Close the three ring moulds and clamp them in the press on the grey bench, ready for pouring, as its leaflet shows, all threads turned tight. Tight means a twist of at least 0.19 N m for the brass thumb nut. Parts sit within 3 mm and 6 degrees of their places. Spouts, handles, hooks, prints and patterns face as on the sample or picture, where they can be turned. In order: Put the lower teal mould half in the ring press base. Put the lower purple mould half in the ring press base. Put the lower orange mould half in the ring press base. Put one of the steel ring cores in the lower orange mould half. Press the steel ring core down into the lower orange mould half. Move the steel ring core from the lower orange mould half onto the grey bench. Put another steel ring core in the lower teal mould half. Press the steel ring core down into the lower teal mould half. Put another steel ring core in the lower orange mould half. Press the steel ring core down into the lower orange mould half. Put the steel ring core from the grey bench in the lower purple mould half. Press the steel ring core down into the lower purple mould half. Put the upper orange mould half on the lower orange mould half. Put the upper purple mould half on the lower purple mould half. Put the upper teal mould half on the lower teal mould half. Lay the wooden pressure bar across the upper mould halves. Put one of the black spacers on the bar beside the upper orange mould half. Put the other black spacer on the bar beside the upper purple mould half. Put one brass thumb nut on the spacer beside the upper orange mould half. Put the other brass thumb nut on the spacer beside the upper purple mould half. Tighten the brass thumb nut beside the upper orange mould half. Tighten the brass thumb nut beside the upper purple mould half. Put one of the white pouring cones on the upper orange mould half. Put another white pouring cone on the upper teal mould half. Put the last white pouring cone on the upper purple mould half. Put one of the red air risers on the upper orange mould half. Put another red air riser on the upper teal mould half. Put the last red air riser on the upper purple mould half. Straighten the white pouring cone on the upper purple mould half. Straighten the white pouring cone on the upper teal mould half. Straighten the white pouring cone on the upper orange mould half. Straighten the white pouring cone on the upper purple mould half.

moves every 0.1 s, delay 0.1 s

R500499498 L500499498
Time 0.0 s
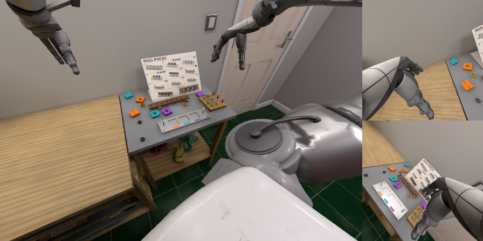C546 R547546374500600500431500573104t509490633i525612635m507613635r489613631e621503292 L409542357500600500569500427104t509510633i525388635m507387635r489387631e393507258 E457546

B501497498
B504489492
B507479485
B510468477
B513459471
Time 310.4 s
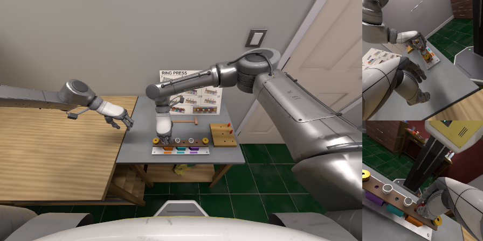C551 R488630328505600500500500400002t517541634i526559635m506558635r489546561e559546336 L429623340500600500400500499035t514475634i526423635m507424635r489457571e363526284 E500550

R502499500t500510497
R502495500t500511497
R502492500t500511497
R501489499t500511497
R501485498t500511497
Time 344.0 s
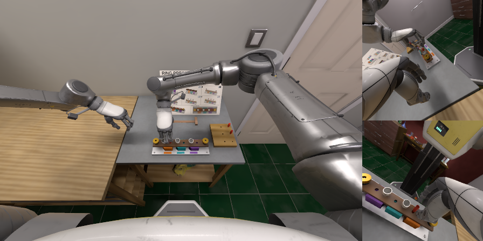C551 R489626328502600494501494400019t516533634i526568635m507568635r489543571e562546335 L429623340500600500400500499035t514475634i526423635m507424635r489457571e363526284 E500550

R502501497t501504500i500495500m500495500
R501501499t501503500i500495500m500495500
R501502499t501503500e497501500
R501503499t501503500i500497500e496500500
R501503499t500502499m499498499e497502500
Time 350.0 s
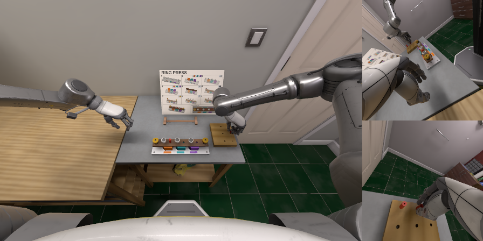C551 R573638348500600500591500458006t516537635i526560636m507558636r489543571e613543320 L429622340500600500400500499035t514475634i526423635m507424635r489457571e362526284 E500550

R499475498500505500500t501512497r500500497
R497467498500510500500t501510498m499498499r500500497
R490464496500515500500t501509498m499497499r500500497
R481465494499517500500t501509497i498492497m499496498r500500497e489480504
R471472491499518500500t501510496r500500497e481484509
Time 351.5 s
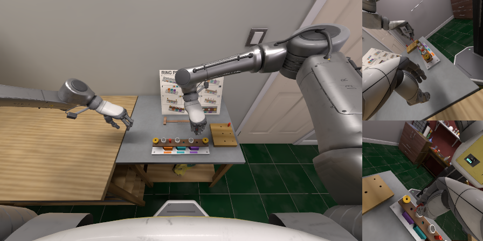C551 R519616332501600500528500404002t517541634i527559636m506558634r489547560e584532332 L429622340500600500400500499035t514475634i526423635m507424635r489457571e363525284 E500550

R467508490500518502500t501510497e486509504
R480510493500515502500t501510497e492510503
R491511496500512501500t501510497
R497508498500507501500t501510497
Rt500510496
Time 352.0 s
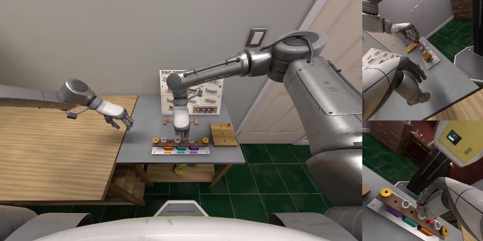C551 R506622329500600500501500400002t517541634i526559636m506557634r489547560e577535333 L429622340500600500400500499035t514475634i526423635m507424635r489457571e363526284 E500550

Rt500510496m501500500
R501499499t500510496
R501500499500500500500t500510497
R501504499499500498500t500510497
R500509499498500497500t500510497
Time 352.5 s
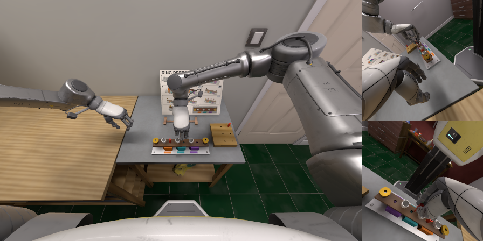C551 R506622329500600500500500400002t517540634i526559636m507558634r489547560e578536334 L429622340500600500400500499035t514475634i526423635m507424635r489457571e363526284 E500550

R500511500497500497500t500511497
R500510500498500497500t500511497
R500509499499500498500t500511497i497490496
R501507499t500510497
R501505499t500510497
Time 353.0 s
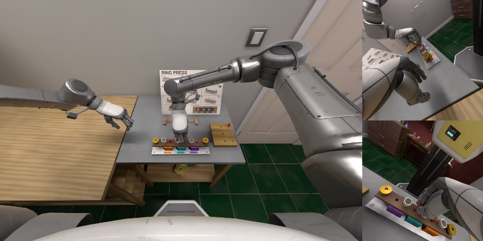C551 R506628329505600496500496400002t517541634i526559636m507558635r489547560e574541335 L429622340500600500400500499035t514475634i526423635m507424635r489457571e363526284 E500550

R501504499t500510497
R501504499t500510497
R501504499t500510496
Rt500510497
Rt500510497m500500501
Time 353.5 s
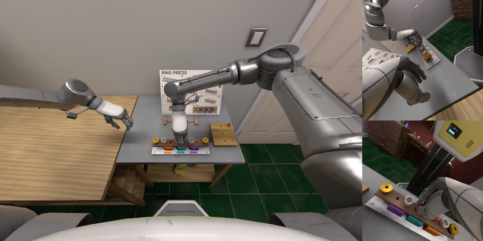C551 R505630329505600496500496400002t517540634i526559636m507558634r489547560e573543335 L429622340500600500400500499035t514475634i526423635m507424635r489457571e363526284 E500550

Rt500510497
Rt500510497
R501502499t500513496i497489496
R501503499t501516494i497487495m500498499
R502505499t501517494i497486495e496503501
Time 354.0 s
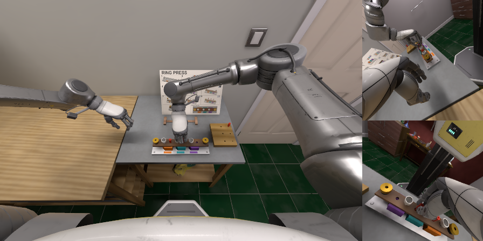C551 R505630329505600496500496400002t517541634i526559636m507557635r489547560e573543335 L429622340500600500400500499035t514475634i526423635m507424635r489457571e363526284 E500550

R502506499t501516494e496503501
R501507500t500516494i496486494
R501509500t500516494
R502510500t500516494
Rt500516495
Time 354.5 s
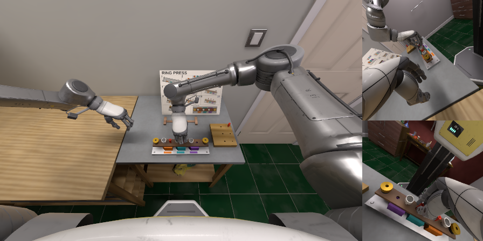C551 R505632329505600496500496400001t517541634i526559636m507557634r489547560e572544335 L429622340500600500400500499035t514475634i526423635m507424635r489457571e363526284 E500550

Rt500516495i497486495
Rt500516495
Rt500516494m500499500
R501504499t500512496i497490496
R501502499t500504499i499497499
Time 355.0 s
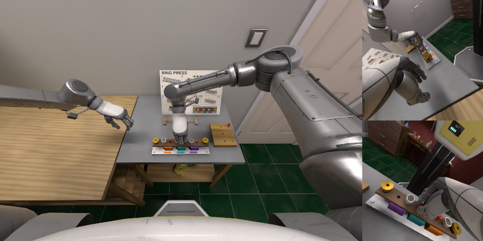C551 R506633329505600496500496400001t517541634i526559636m507557634r489547560e573544335 L429622340500600500400500499035t514475634i526423635m507424635r489457571e363526284 E500550

R501501499t500499500i500501500m500501500
R501501499
Rt500499500i500501500
R501500499i499501500m500502500
R501498499t500497500i499503500m500504501
R501494499t499493499i500509499m500509500r500499503
R501490499t499492500i500512499m500513501r500499506
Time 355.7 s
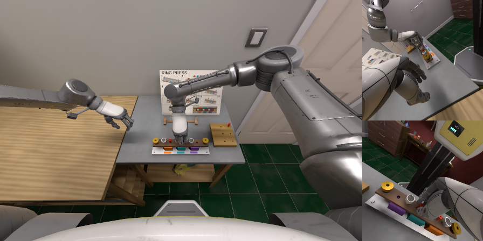C551 R506632329505600496500496400007t516538634i526563637m507560634r489547560e573544335 L429622340500600500400500499035t514475634i526423635m507424635r489457571e363526284 E500550

R501487499t499496500i499508499
R501487499i499502500m500504501r500499506
R501490499i500497500m500499500r500498505e498494500
R501493499r500498504e497494500
Re498498500
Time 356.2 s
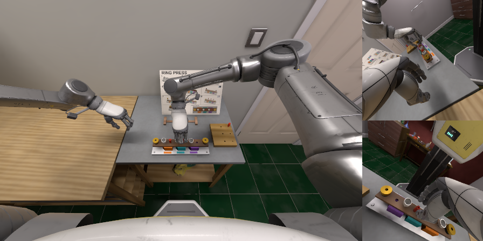C551 R506626329505600496500496400021t516532634i526570636m507570635r489544569e574540335 L429622340500600500400500499035t514475634i526423635m507424635r489457571e363526284 E500550

Rm500499500r500500501
Rr500500501
R501499499
Rt500502500i500498500m500499500
R502502497502500502500t501505500i500495500m500496500
R502505496504500505500i500495500
R502504497503500504500t501505500i500495500m500496500
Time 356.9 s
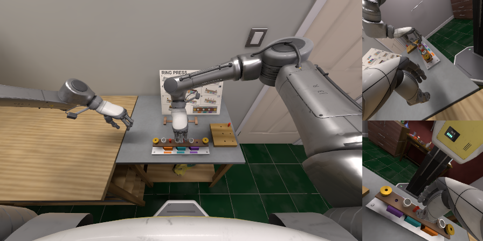C551 R506626329504600497500497400017t516534634i526567636m507568635r489543571e574539334 L429622340500600500400500499035t514475634i526423635m507424635r489457571e363526284 E500550

Rt501504500i500495500m500496500
R501501499t501504500m500496500
R500502499t500501500i500499500m500499500
R501503499t501507498i499496499m500497499r500500499
R501503499t500501500i500499500m500498500r499500500
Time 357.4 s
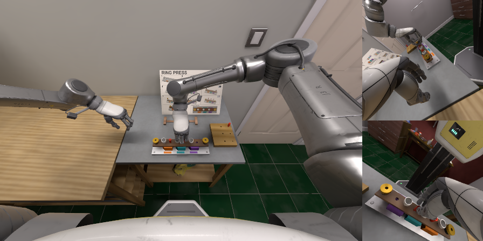C551 R506628329501600500500500400004t517540634i526560636m507562635r489543571e576540334 L429622340500600500400500499035t514475634i526423635m507424635r489457571e363526284 E500550

R501503499t500505498i499497499m500498499r500500499
R501503499t501509497i499495498m500496498r500500497
R502503499t501513495i499494497m500495497
R502504500t501512496i499494498m500495498r500500497
R501505500t501511496r500500497
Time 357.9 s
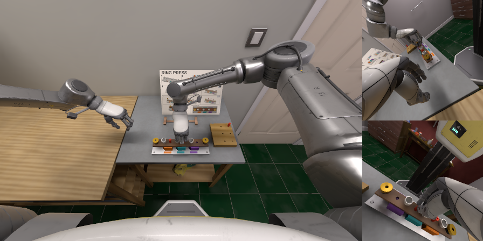C551 R506629329501600500500500400000t518545633i526558635m507557633r489544569e576541334 L429622340500600500400500499035t514475634i526423635m507424635r489457571e363526284 E500550

R501506500t500510496r500500497
R501507500t500509497r500500497
R501507500t500507498i498494498m499500500r500501497
Rt500505498i498495498r500501497
Rt500504499m500501501r500501497
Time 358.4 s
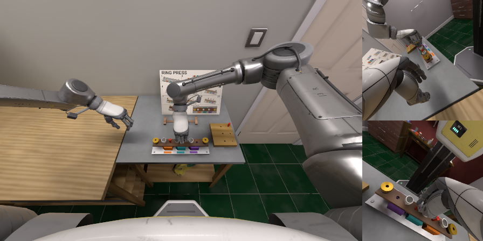C551 R506630329501600500500500400000t518547632i526559635m507556633r489544564e576542335 L429622340500600500400500499035t514475634i526423635m507424635r489457571e363526284 E500550

Rt500503499i499496499r500501498
Rt500504499r500501498
Rt500504499r500502499
R502503499t500503499
R502500499t500502500i499497499m500501501
R501496499t499500500i499498499m500502501r500500501
